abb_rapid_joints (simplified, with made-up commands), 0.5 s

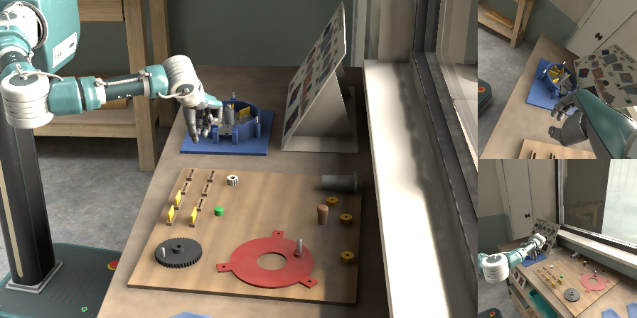R joints 82 56 -83 93 115 -66 -51, 531 -153 86, -3 2 -100, 14 99 2, 16, tips 14 31 125, 24 62 125, 6 62 125, -10 40 66, -21 39 59. Torso joints 603. Base. Camera 1097 -1705 906, -25 84 -47, 96 27 -3
MoveAbsJ [82.4,55.9,-83.2,93.1,115.3,-66.0,-50.6], v10, fine, tool0;
g_MoveTo 16.3;
Set_thumb [14.4,31.0,124.9];
Set_index [23.9,62.3,125.4];
Set_middle [6.0,62.3,125.2];
Set_ring [-10.0,40.1,66.0];
Set_little [-21.0,38.7,59.4];
Set_torso [603.1];
Set_base [0.0,0.0,0.0];

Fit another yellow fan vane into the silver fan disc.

MoveAbsJ [86.0,69.9,-88.9,101.1,101.3,-52.8,-20.3], v200, fine, tool0;
g_MoveTo 16.1;
Set_thumb [14.4,30.8,124.9];
Set_index [23.9,62.4,125.5];
Set_middle [5.9,62.5,125.2];
Set_ring [-10.0,40.2,66.2];
Set_little [-20.7,38.7,59.3];
Set_torso [600.1];
